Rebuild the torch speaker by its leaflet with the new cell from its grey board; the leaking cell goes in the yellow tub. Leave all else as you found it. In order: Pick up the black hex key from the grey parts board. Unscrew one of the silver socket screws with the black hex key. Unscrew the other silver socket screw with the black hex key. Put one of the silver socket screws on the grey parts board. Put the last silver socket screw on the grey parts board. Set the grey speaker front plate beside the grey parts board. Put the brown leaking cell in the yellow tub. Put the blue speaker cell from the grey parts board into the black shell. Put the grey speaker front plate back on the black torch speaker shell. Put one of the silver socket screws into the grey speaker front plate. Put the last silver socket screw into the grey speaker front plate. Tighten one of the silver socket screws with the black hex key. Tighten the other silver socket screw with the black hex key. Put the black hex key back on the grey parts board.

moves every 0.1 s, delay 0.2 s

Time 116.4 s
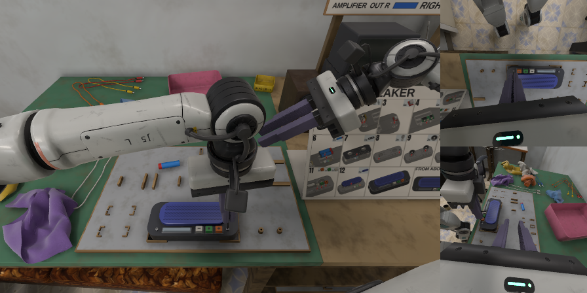C545 R521581338423563505503496600026e627531283 L504606304500600500404500474002e432542283 E481545

L499501500500444500500
L499501500500444500500e498507499
L499501499500444500500
L499501499500444500500
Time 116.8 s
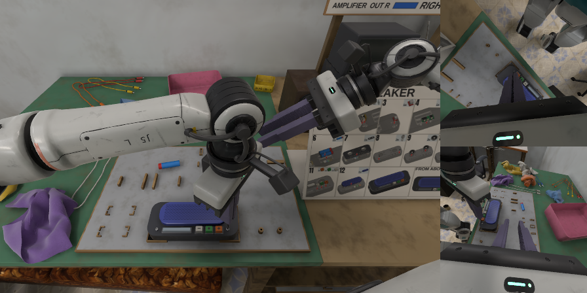C545 R521581338423563505503496600026e627531283 L504606304500600500454500411002e432542283 E481545

L499501499500445500500
L499501499500445500500
L500501499500445500500
L500501499499445501500
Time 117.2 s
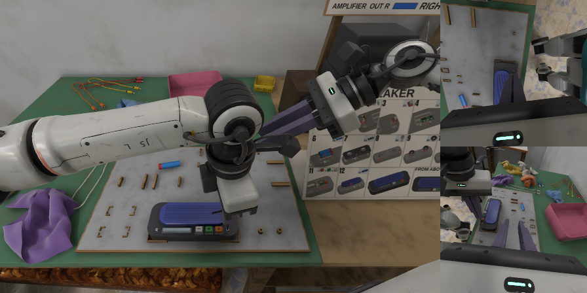C545 R521581338423563505503496600026e627531283 L504607304500600500534500406002e432545283 E481545

L500501499499444501500
L500501499500444500500
L500501499500445500500
L500501500499445500500
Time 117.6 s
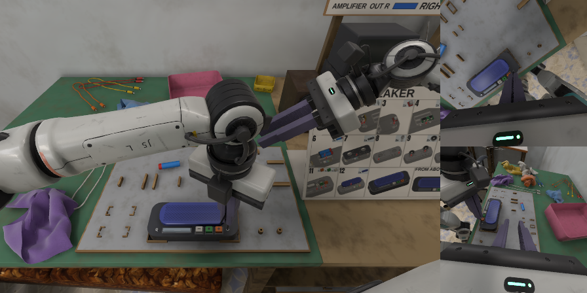C545 R521581338423563505503496600026e627531283 L504607303500600500592500461002e432546283 E481545

L501501500499445500500
L501501500500446500500e504508500
L501501500500451500500
L500501500500459500500
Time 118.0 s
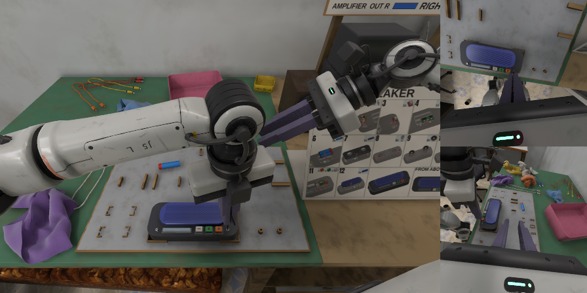C545 R521581338423563505503496600026e627531283 L504607303500600500591500542002e432547283 E481545

L500501500499469500500
L500501500499479500500
L500499500500494500500
L500497500500507500500
